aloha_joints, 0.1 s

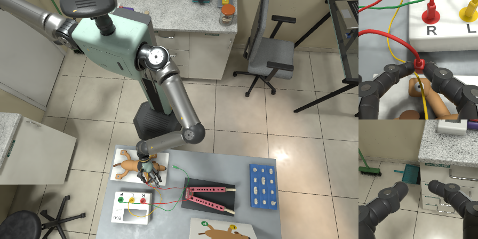R joints 3 110 -104 134 -56 -43 2, -227 -554 254, -75 -39 -53, -47 88 1, 23, tips 0 -21 145, 23 103 129, 0 19 147, -23 102 129. L joints 74 51 -117 108 -27 -65 -136, 580 304 117, 69 27 -67, 26 -96 -12, 8, tips 0 14 144, 23 -77 146, 0 -11 146, -23 -77 146. Torso joints 883. Base. Camera 504 537 1263, -29 -16 -94, -37 93 -4
[1.293, 0.884, -2.034, 1.885, -0.464, -1.141, -2.376, 0.06, 0.000, 0.014, 0.144, 0.023, -0.077, 0.146, 0.000, -0.011, 0.146, -0.023, -0.077, 0.146, 0.056, 1.927, -1.822, 2.340, -0.976, -0.743, 0.041, 0.18, 0.000, -0.021, 0.145, 0.023, 0.103, 0.129, 0.000, 0.019, 0.147, -0.023, 0.102, 0.129, 0.883, 0.000, 0.000, 0.000]

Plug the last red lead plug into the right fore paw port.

[1.271, 0.857, -2.036, 1.885, -0.455, -1.168, -2.358, 0.00, 0.000, 0.004, 0.140, 0.023, -0.077, 0.146, 0.000, 0.004, 0.139, -0.023, -0.077, 0.146, 0.056, 1.927, -1.822, 2.340, -0.976, -0.743, 0.041, 0.18, 0.000, -0.021, 0.145, 0.023, 0.103, 0.129, 0.000, 0.019, 0.147, -0.023, 0.102, 0.129, 0.883, 0.000, 0.000, 0.000]
